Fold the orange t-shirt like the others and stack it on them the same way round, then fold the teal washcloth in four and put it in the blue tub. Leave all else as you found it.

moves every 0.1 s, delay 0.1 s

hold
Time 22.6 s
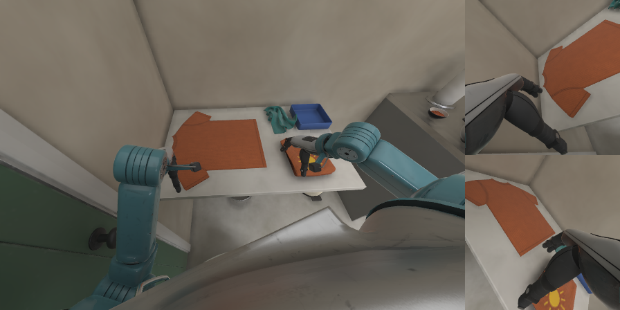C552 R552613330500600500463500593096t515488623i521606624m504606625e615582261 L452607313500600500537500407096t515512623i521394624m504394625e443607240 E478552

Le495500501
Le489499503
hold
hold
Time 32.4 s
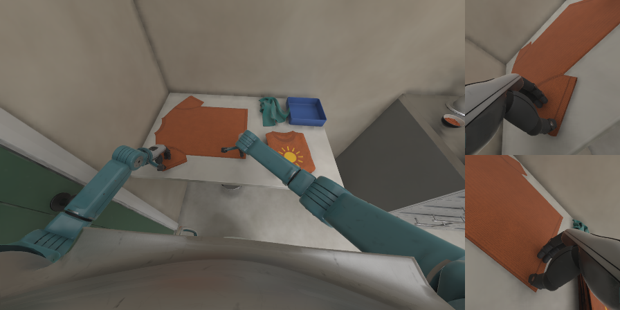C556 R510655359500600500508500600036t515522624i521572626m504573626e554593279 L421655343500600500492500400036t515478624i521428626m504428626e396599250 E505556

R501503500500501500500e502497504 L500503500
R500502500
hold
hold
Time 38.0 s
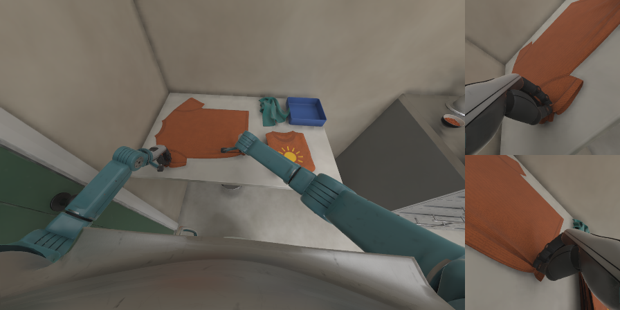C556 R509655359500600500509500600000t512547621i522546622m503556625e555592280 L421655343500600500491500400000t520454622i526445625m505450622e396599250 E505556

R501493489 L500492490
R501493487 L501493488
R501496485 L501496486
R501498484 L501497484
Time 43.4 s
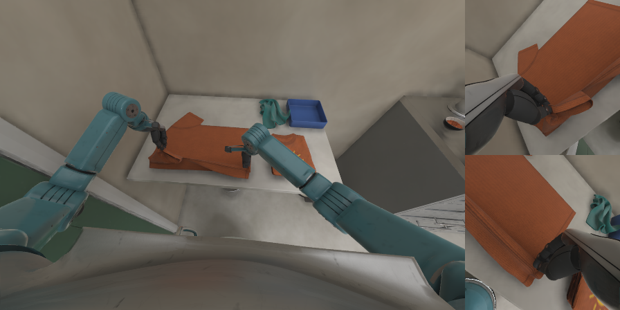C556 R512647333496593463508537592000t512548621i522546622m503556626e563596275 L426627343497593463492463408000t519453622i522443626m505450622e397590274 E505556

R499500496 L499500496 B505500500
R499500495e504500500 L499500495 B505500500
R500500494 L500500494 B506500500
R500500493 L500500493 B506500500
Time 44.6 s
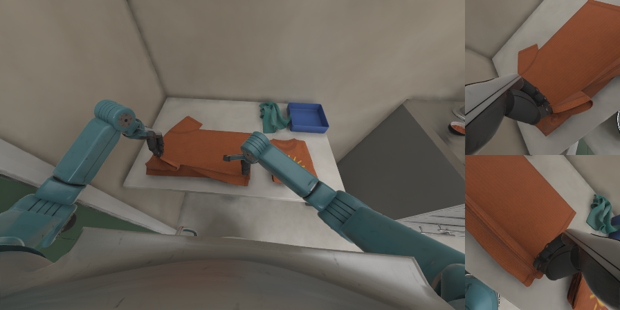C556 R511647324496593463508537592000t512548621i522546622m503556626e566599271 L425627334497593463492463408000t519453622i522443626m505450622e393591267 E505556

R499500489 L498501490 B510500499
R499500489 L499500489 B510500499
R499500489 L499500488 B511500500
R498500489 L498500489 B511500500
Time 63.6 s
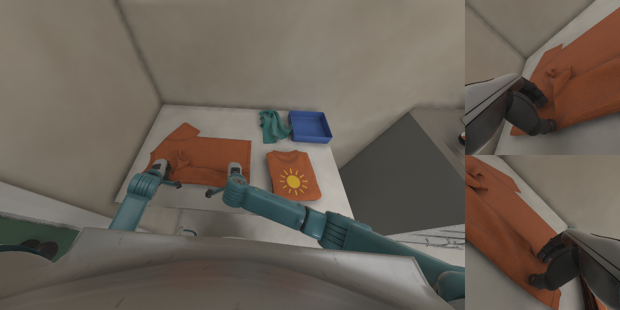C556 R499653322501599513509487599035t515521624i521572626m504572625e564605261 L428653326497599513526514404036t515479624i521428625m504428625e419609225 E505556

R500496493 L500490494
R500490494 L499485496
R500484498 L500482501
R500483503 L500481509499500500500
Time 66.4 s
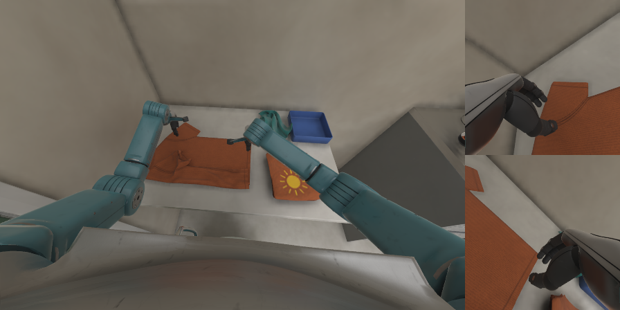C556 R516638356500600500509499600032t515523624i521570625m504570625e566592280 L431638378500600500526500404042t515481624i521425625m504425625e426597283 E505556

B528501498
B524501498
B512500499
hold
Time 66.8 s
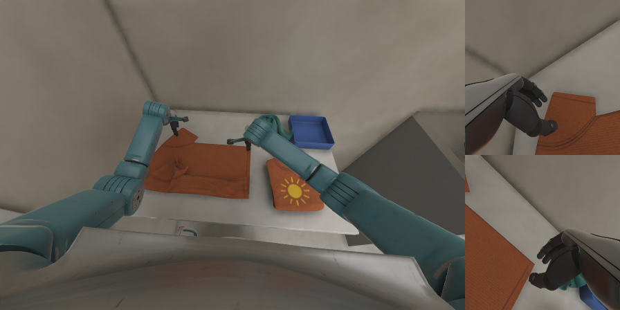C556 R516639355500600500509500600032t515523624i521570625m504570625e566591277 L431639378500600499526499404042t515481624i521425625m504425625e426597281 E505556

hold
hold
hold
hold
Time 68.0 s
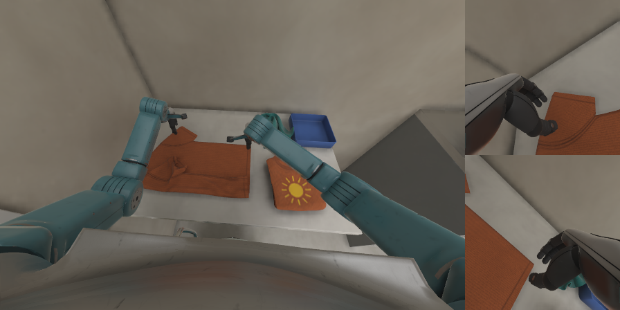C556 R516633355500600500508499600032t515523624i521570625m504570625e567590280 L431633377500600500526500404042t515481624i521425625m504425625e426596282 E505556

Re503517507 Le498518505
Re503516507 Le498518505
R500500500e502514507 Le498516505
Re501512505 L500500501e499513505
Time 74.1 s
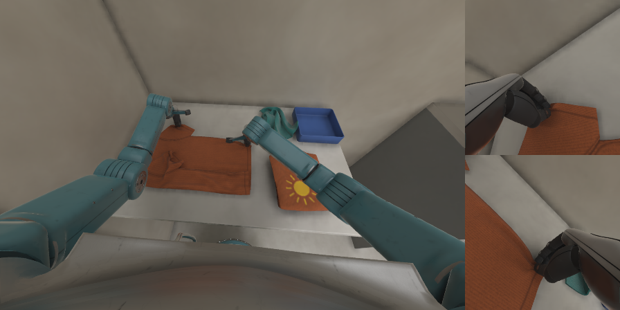C556 R515638356500600498508502600000t516544622i521557625m505555623e564591279 L432638386501600499526499404000t516457622i520445625m504446623e430589291 E505556

Rt503522490i499481492m500493497 L500501500t503478489i499520491m500507497
Rt503522489 Lt503478489
Rm500493497
Rt503522489m500492496 Li497519491
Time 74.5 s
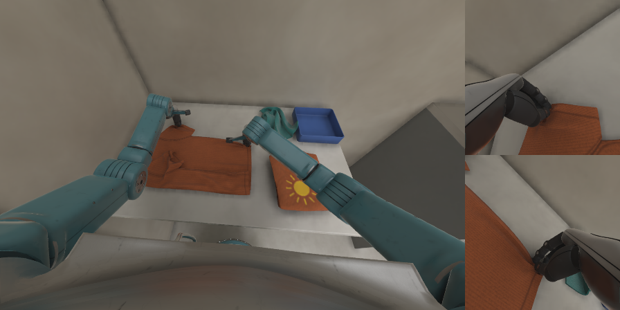C556 R515638356500600498508502600000t516545621i527551624m504554624e564591279 L432638386501600499526499404000t514454621i522447625m504446623e430590291 E505556

Ri493487494 Lm501507497
Lt504480490
Rm501491496 Lt504479490
Ri496484492
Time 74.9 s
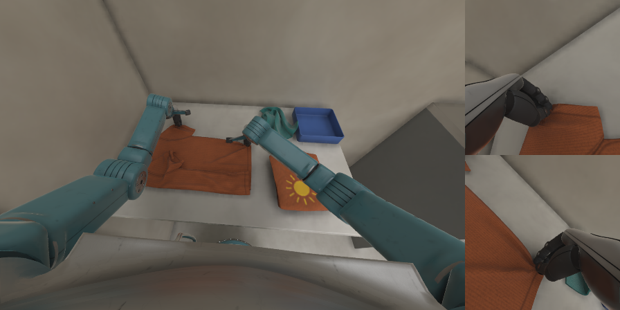C556 R515638356500600498508502600000t514546621i523552624m504554624e564591279 L432638386501600499526499404000t515454621i524448625m505446624e430590291 E505556

Lm500508496
Li495519491
Ri495485493
Lt504479489
R500500500t504522489 L500498500t504478489m500508496
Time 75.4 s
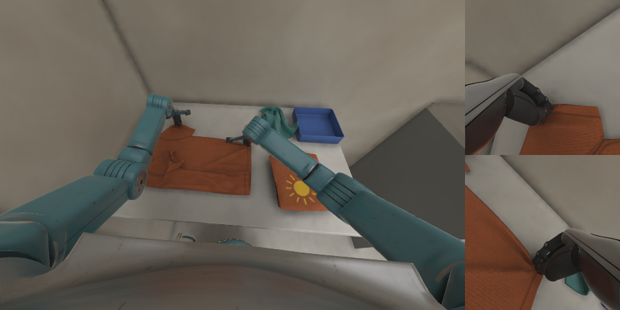C556 R515638356500600498508502600000t515546621i525551624m505554624e564591279 L432638386501600499526499404000t515454621i524448625m504446624e430590291 E505556

R500498499501500500500 L499493499
R500496498502500500500i495485492 L499488497502500501500e492503496
R500494497503500500500m500490496 L499484495i496519490m501509496
R499493497503500500500i495484492 L499483494503500501500
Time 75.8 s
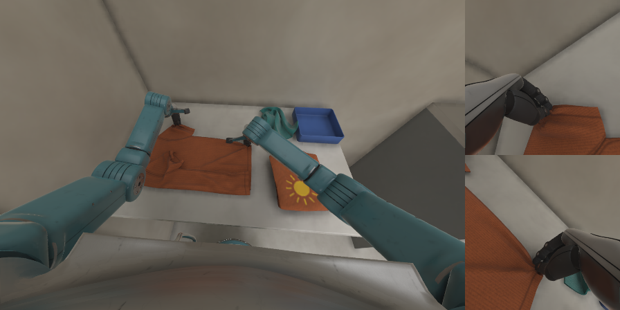C556 R515637356500600500508500600000t515546622i524551624m505554624e565592279 L432634385500600500526500403000t514453622i523448625m503446624e428590290 E505556

R499494497503500500500 L499482493503499501500
R499495496504500499500t504523488 L500480491503500501500i498520490
R500495495504500499500 L499479488504500501500
R500495495505500500500e507502497 L499479485504500501500
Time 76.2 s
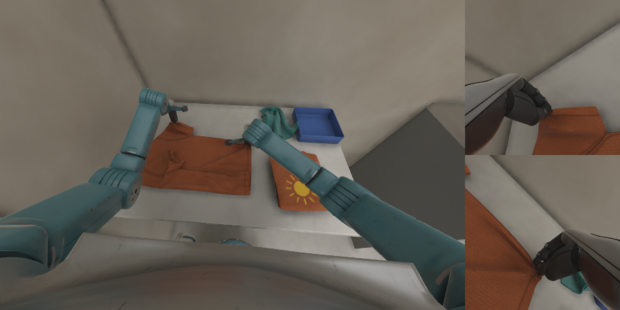C556 R514634354501600506508494599000t514546622i523551624m504554625e567593277 L431625381498600506527506404000t513454622i521449625m503447624e425594285 E505556

R500495495505500500500 L499480483504500501500t506477488
R499496494505500500500 L499482481505500501500
R499497492505500499500 L498484478505500501500
R500497491505500499500 L498486476504500501500
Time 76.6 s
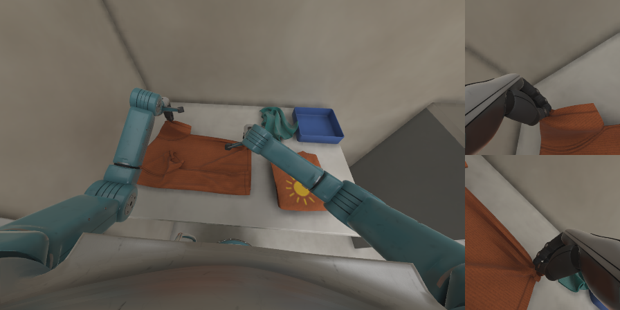C556 R514632352501599514508486599000t514546622i523551624m504554625e569595275 L431617373497599513526514405000t513454622i521449625m503447624e421599277 E505556

R500496491506500499500 L498487474504500502500
R499497491506500500500 L498489471505500502500
R499498490506500500500 L498490468505500501500
R499498490506500500500 L498492468505500501500
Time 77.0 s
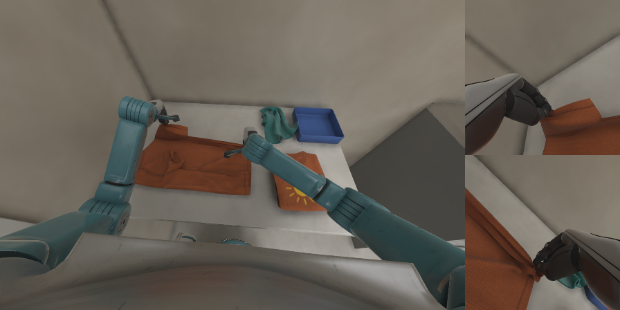C556 R514630348502598521508479597000t514546622i523551624m504554625e571596272 L430612363495598520526521406000t513454622i521449625m503447624e419602270 E505556

R499500490506500499500 L498496469505500502500
R499501491506500499500 L498500469505500502500
R500502492505500500500 L498504469505500502500
R500502493505500500500 L498509470505500501500
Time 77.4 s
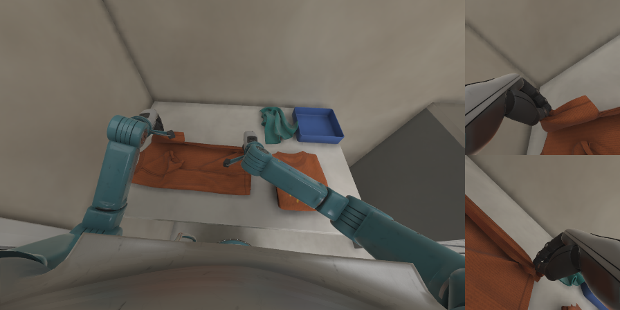C556 R514630345502595530507470595000t514546622i523551624m504554625e573599268 L429611350492596528525529408000t513454622i521449625m503447624e416607256 E505556

R499502492506500499500 L498513471505500501500
R499503493506500499500 L498515473506500502500e494502457
R500503494505500500500 L498515475506500502500
R500503494505500500500 L498516477505500501500
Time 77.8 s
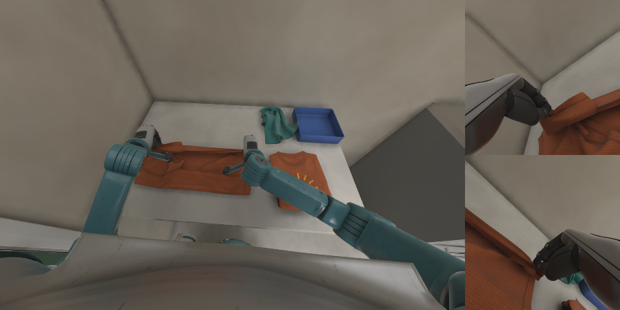C556 R514631342503593538507462592000t514546622i523551624m504554625e574601264 L428616338490593536524537410000t513454622i521449625m503447624e413609239 E505556

R499502494505500500500 L499516480504500501500
R499503494505500500500e502501496 L499516483504500502500
R500504495504500499500 L499517485504500502500
R500504497504500499500 L500517486504500501500
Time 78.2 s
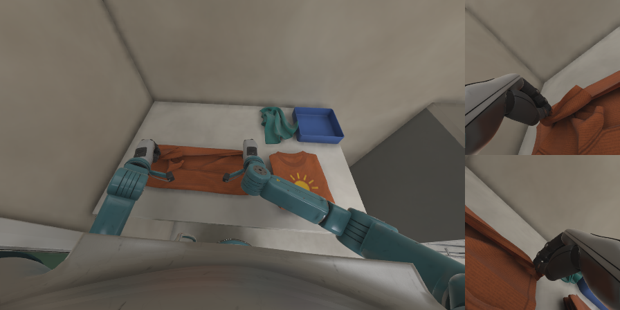C556 R513632340503590544507456589000t514546622i523551624m504554625e575602262 L427622330488590542523543413000t513454622i521449624m503447624e413608223 E505556

R500504496503500500500 L500517488504500501500
R500503496503500500500 L499517491504500501500
R500503497503500500500 L499515492503499501500
R500503498503500500500 L499512494502500501500
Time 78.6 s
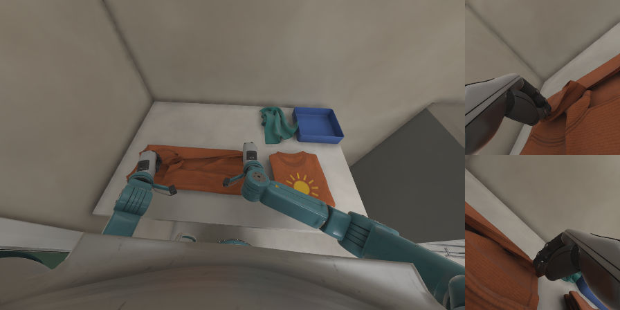C556 R513634338504587548507452587000t514546622i523551624m504554625e576603260 L427630325487587547523549416000t513454622i521449624m503447624e417606213 E505556

R500502499 L500507497501500500500
hold
L500500500
hold
hold
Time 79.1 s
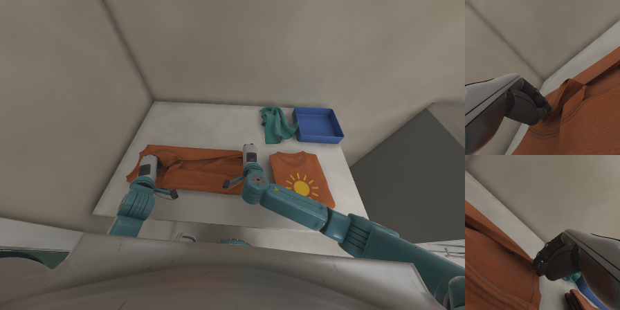C556 R513634338504586550507450586000t514546622i523551624m504554625e576603259 L427632324487587548523550416000t513454622i521449624m503447624e419606210 E505556

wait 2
R500500499 L500500498
R500500498 L499501496
R500500497 L499501494
R500500496 L500501494e498497494
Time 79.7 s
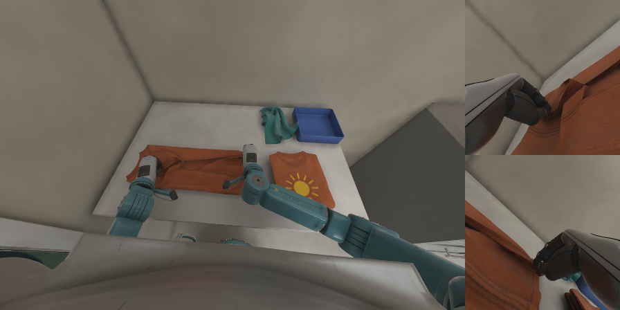C556 R513634338504586550507450586000t514546622i523551624m504554625e576604258 L427632323487587548523550416000t513454622i521449624m503447624e419605209 E505556

R500500496 L500501495e498498495
R500500497 L499501495e500498495
L499501497e501499496
Le500499499
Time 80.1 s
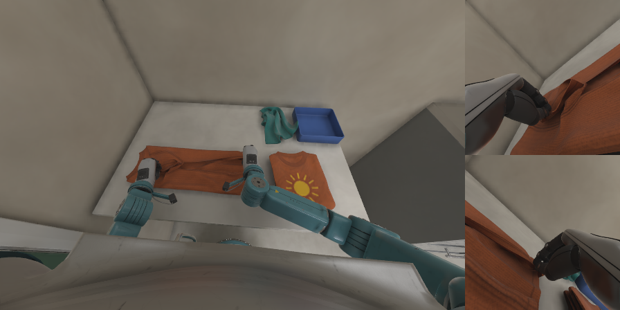C556 R513634336504586550507450586000t514546622i523551624m504554625e576604258 L426632321487587548523550416000t513454622i521449624m503447624e419604207 E505556

hold
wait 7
R500500499t504522489 L500499499t506479489i498517492m501508496
R500499497t503512495i497491496m500495497 L500499498t504488495i499510496m501504498
R500499497t501497501i498501500m500502500 L500499497t503503500i500497499m501497500
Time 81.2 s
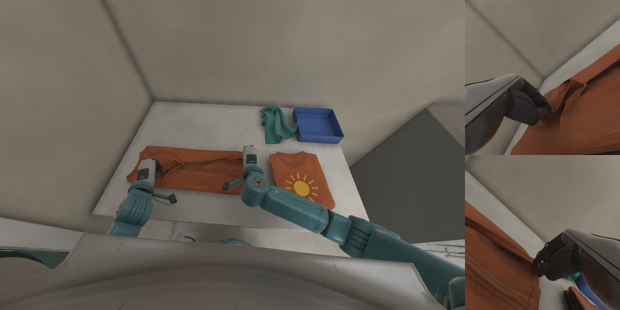C556 R513634336504586550507450586000t514546622i523551624m504554625e576604258 L426632321487587548523550416000t513454622i521450625m503447624e419604207 E505556

R499499497t501491502i499505501m500503500 L500499497t502508502i500494501m501497501
R499499497t502485503i499510501m501507500 L500499497t502515503i500488501m500492501
R500499497t502491502i499506501m500503500 L500499498t501510502i500493501m500496500
R500499497t500492500i500507500m500506500 L500498498t500509501i499493500m500494500
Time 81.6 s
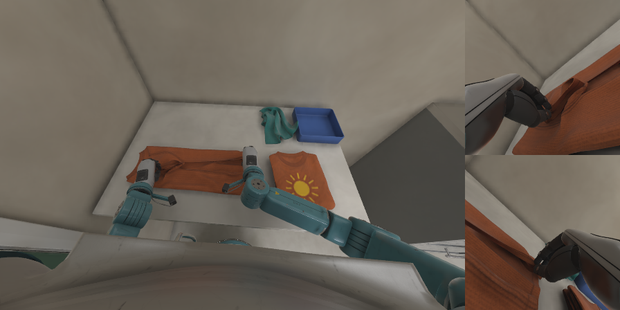C556 R513634334504586550507450586008t515535624i521558625m504559625e576604257 L426632319487587548523550416008t515464624i522442625m504441625e419603205 E505556

R500499498t500498500i500502500m500502500 L500498498t500502500i499498500m500498500
R500498498t500495500i500505500m500505500 L500499497t500504500i500495500m500495500
R500498496 L500498496t500503500
R499498488 L499496490
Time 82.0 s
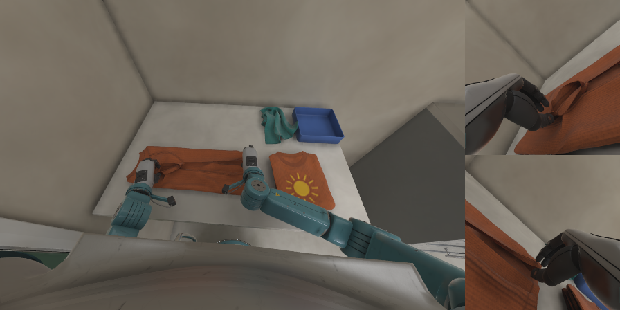C556 R513633334504586550507450586016t515531624i521563625m504563625e576604256 L426631319487587548523550416017t515469624i521437625m504437625e419603204 E505556

R498498482499500500500 L498493484
R499496484496501500500 L498491487496501499500
R500493490493501500500 L499490495490502498500
R499491496488500501500e499497509 L499490501486503497500
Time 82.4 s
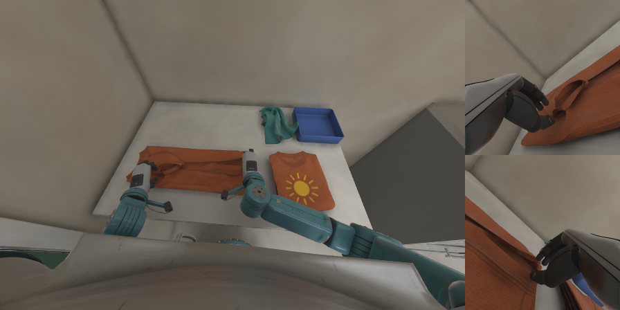C556 R512632328504588548507452587022t515528625i521565626m504565625e577605254 L426629314488588546523548415022t515471624i521434625m504434625e417600201 E505556

R499488499486500501500 L499489502485503497500
R500485501486500501500 L499489501485504497500
R500486501486500501500 L500491501486504497500e475499532
R500487502488500501500 L500493501488503497500
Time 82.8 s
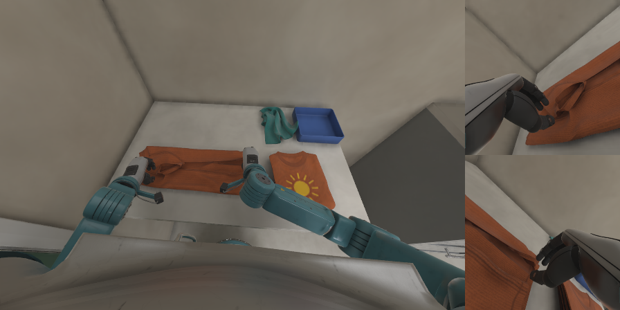C556 R512627326503595531508469595022t515528625i521565626m504565625e575604258 L426624313493596528520528406022t515471624i521434625m504434625e405600211 E505556

R500488501490500501500 L500494502490502498500
R500493500 L500496501494501499500
R500498500498500500500
R500500500
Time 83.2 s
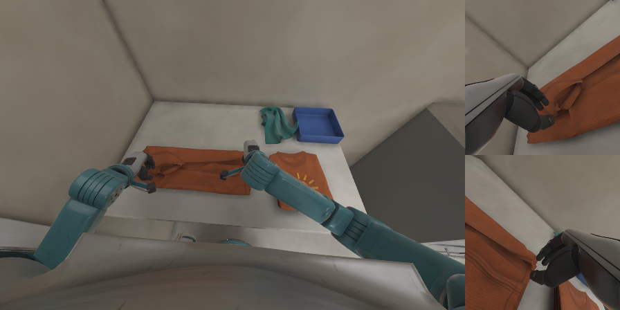C556 R512623326501598517508483598022t515528625i521565626m504565625e573602262 L426622313497599514518514403022t515471624i521434625m504434625e399600221 E505556

hold
R500500500500499500500t500498500i500502500m500502500 L501500500t500503500i500498500m500498500
R502499498500496500500t500494500i500506500m500506500 L508500501500498499500t500506500i500494500m500494500
R504497496499494500500 L516499502500496499500
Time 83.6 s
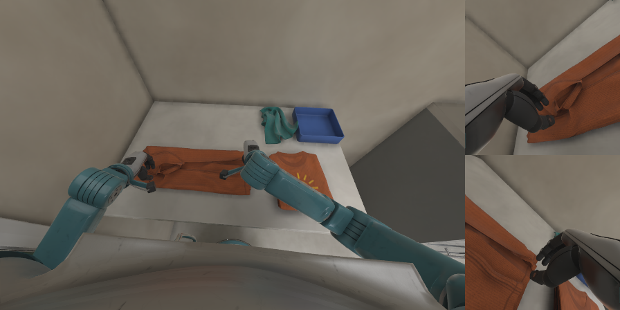C556 R512623326501599517507483598023t515528625i521566626m504566625e573602262 L426622313497599514518514403023t515472624i521434625m504434625e399600221 E505556

R505497494499492500500 L522498503500495500500
R506497493499490499500 L524498503500494501500
R506497492498488499500 L525498503500493500500
R506496492498487500500 L526498504500494500500
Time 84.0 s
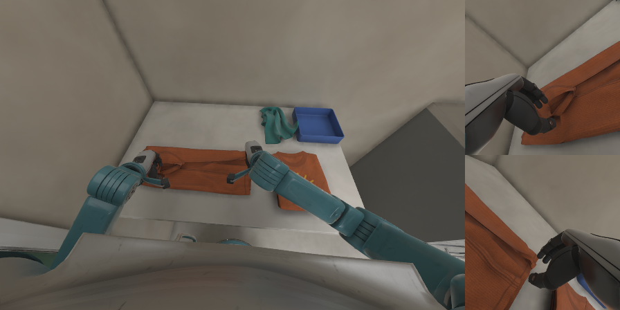C556 R514622323500599516496484599033t515523625i521571626m504571625e578601261 L434621314496599513525514404033t515477624i521429625m504428625e408606226 E505556

R506497492498487500500 L525497506500498500500
R506497491498486499500e522490500 L525498506499504500500
R505497491498485499500e523488501 L524499507498510500500
R504498491497484500500 L523499509498514500500
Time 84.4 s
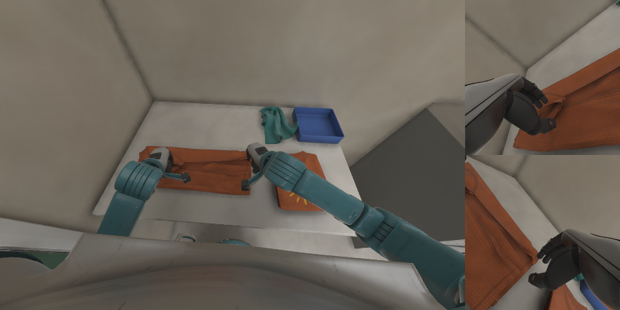C556 R516620320498599513476487596034t515522625i521571626m504571625e587598261 L445620316496599513527514405034t515477624i521428625m504428625e418610233 E505556

R503499490497483500500 L523499510498516500500
R503499490497483499500 L523498511498517500500
R502499491497483499500 L523498512498518499500
R501500491498483500500 L522499513498518499500
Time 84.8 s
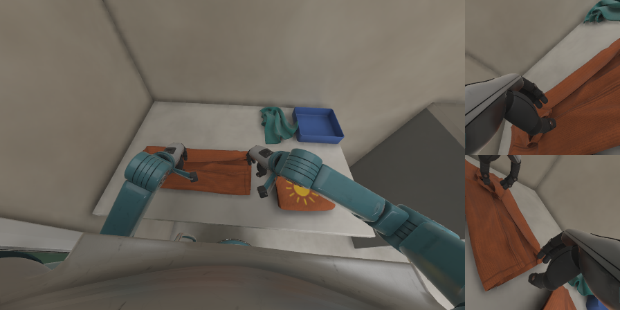C556 R518620315497600508451491587034t515522625i521571626m504571625e597592261 L456620321498599510502510401034t515477624i521428625m504428625e418610243 E505556

R500501491498483500500 L522499514498518500500
R498501491499483499500 L523499514498519500500
R498502492499483499500 L524499513498519499500
R497504492499484499500 L524499512498519499500
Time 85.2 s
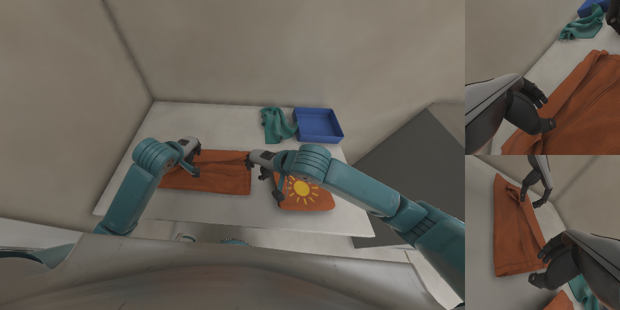C556 R517620311496600505430494572034t515522625i521571626m504571625e602588262 L466620326501600507475507403034t515477624i521428625m504428625e418608253 E505556

R497504492499485500500 L525499511498519500500
R497505493499485500500 L526500511499519501500
R496505494499486499500 L527501510499519501500
R496505494500487499500 L527501509499519501500
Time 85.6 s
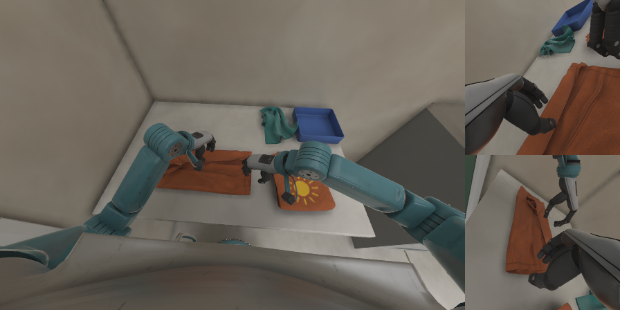C556 R516622307496600503416495554034t515522625i521571626m504571625e603585264 L477620331501600504449504414034t515477624i521428625m504428625e420606264 E505556

R495505494500488500500 L526502509499518501500
R496505495499489500500 L525502509499518500500
R496504496499490500500 L525502508499518500500
R496503497499492500500 L525503508499517501500
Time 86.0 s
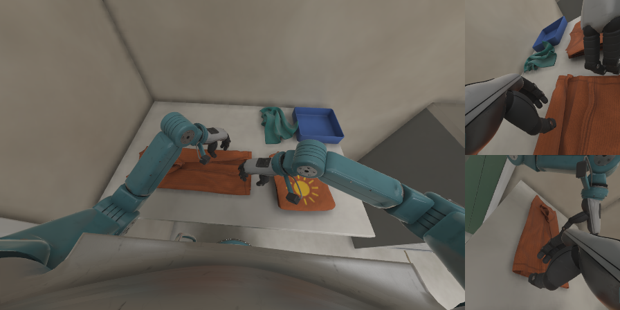C556 R515624305496600502409496540034t515522625i521571626m504571625e603584265 L487620334501600502430502429034t515477624i521428625m504428625e424603271 E505556

R498502498 L524503507499516501500
R499501499500499500500 L524503506499516501500
L522503506499515501500e508487521
L521503506499514501500e504484523
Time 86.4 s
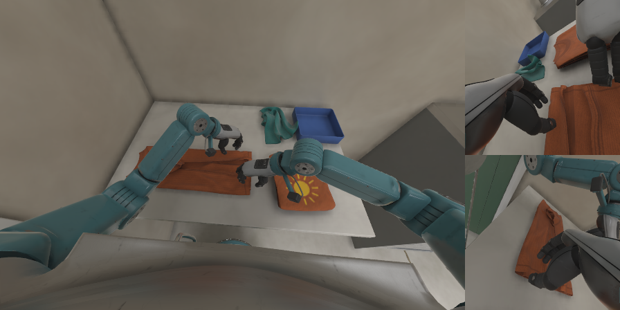C556 R513625304496600501406496534034t515522625i521571626m504571625e603584266 L499622337499600500413499451034t515477624i521428625m504428625e430598282 E505556

L519504506500513501500e503483521
L519503505500513500500e506483519
L517503504499512500500e510486515
L516503503499511500500
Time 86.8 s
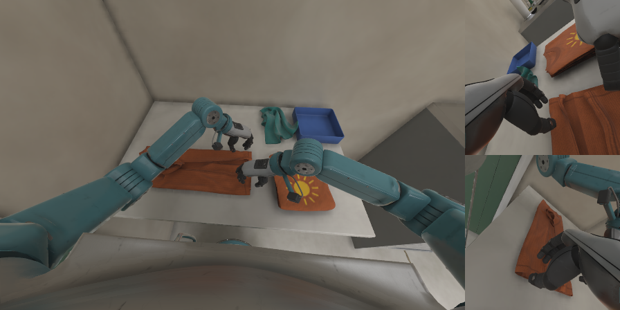C556 R513624304496600501406496534034t515522625i521571626m504571625e603584266 L506623340498600500406498466034t515477624i521428625m504428625e432592288 E505556

L515503503499509500500
L512502503500508500500
L507501501500505500500
hold
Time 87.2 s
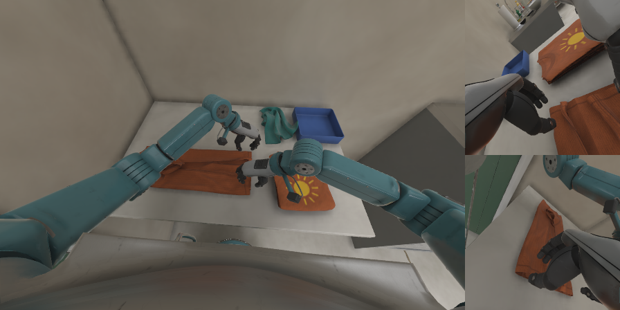C556 R513625304496600501406496534034t515522625i521571626m504571625e602584266 L512624341497600499402497480034t515477624i521428625m504428625e437588292 E505556

hold
L500500500
L500501500
R499504502 L502505500500500501500
R497509504501500502500 L505509500
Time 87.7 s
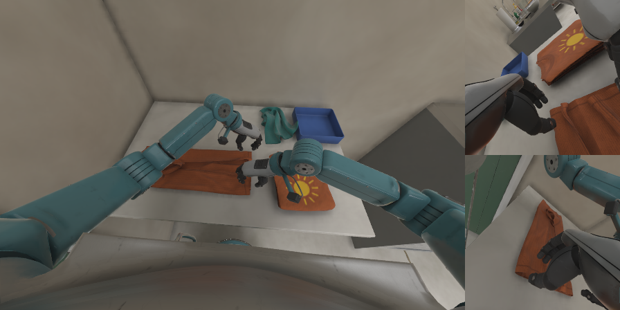C556 R513625305496600501406496534034t515522625i521571626m504571625e602584266 L513625341497600499402497482034t515477624i521428625m504428625e439588293 E505556

R496513504501500503500 L506512501500500502500
R497515503501500503500 L506514501
R498515502501500503500 L504515500500500501500
R499515501 L502516499
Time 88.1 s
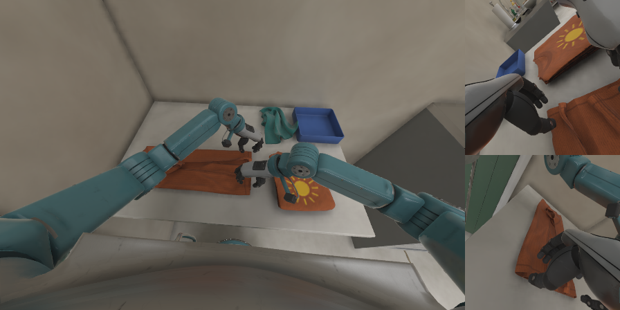C556 R512630306493600502406492534034t515522625i521571626m504571625e601587264 L515630341495600499402495482034t515477624i521428625m504428625e442588292 E505556

R500514500501500501500 L500514500
R500512500 L500512500
R500508500 L500508500
R500505500 L500505500
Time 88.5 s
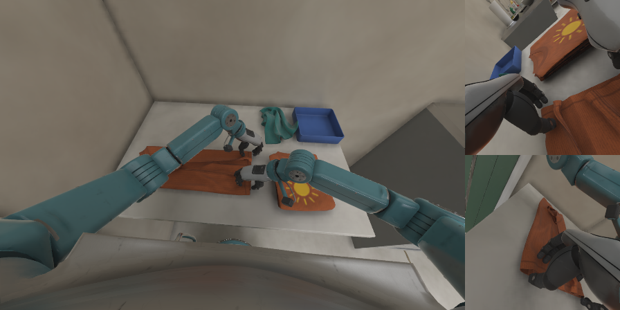C556 R512636306491600503406491534034t515522625i521571626m504571625e601588262 L515636341494600499402494482034t515477624i521428625m504428625e442590291 E505556

R500503500 L500503500
R500503500 L500503500
R500503500 L500503500
R500503500 L500503500
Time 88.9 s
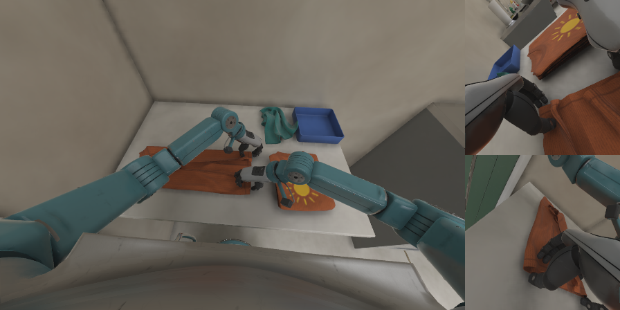C556 R512637306491600503406490534034t515522625i521571626m504571625e601589262 L515637341494600499402494482034t515477624i521428625m504428625e442590291 E505556

hold
hold
Lt501501500
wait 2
R500503500t500503500i500498500 L499501500t500499500
R499503501t500508499i500495499m500498500 L498501500t501493499i500504499m500502499
Rt501515497i500491498m500496499 L498501500t500498500i500502500m500502500
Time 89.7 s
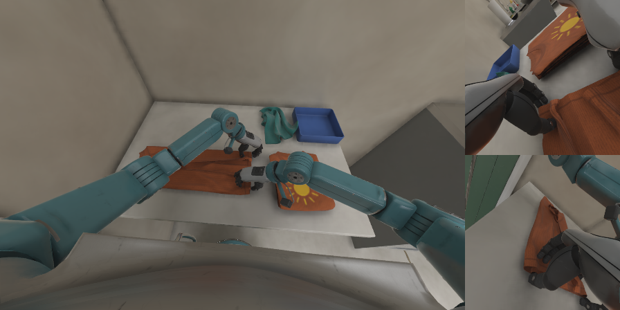C556 R512637306491600503406491533034t515522624i521571626m504571625e601589262 L515638341494600499402494482034t515477624i521428625m504428625e442590291 E505556

R498503501t502523493i500486496m500493498 L498501500t501495499i500503500
Rt502525491i499484495m500491497 L498501500t501485496i499509498m500505499
R499501500t502519493i499487496m500492498 L498501500t503474491i499517495m500509497
R498500500t501511496 L498500500t503473490i499517494m500510497
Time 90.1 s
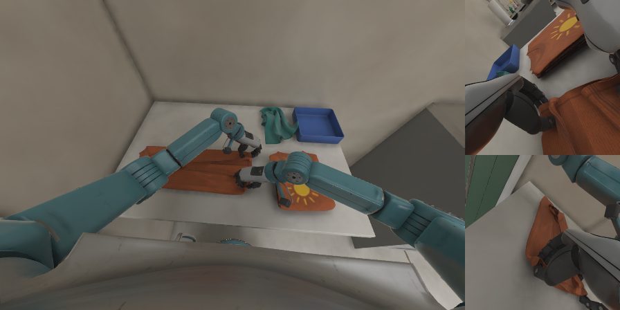C556 R511638307491600503406491534003t517543619i521558622m504564623e600589262 L514638341494600499402494482023t515471623i521434625m504431625e442590291 E505556

R498500501t501511496i500489497m500496500 L498500500t502482493i500512496m500508498
R498500501m500496500 Li500510497m500505499
R498500501t501512495i500488496m501495499 L499500500t501486494i500512496m500505499
R498501501t501512495 L498500500t501485494i499514496m501506499
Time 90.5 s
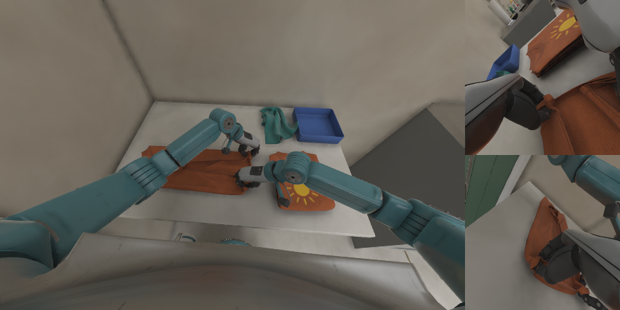C556 R510638307491600503406490534000t517544620i521558623m504560623e599589263 L514638341494600499402494482001t517456619i521441623m504440623e441590290 E505556

R498501501m500496499 L498500499t501484493i499514495
Rt501513495i499487496m500496499 L498500499t501483492i499516494m500507498
R498501501t501516494i499486495m500495499 L498501500t501482492
Rt502518492i499484494m500494498 L498501500
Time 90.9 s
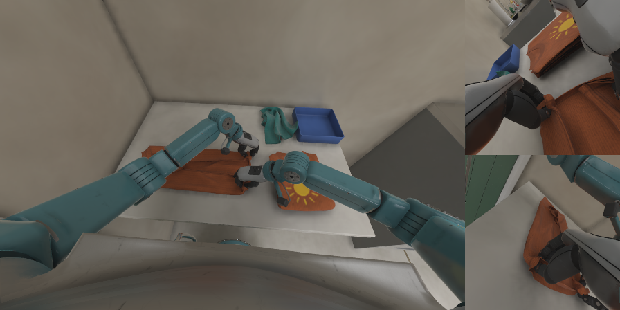C556 R509638307491600503406490534000t517544620i521558624m504558623e599589263 L513638341494600499402494482000t517456620i521442624m505442623e440591290 E505556

R498501501t502519491i500483493m500493498 L498501500t501481491i499517493m501506497
Lm501507497
Rt502517492i499484494m501495498 Lt501482492
Rt502519492i498484494m501495498 Lt501481491
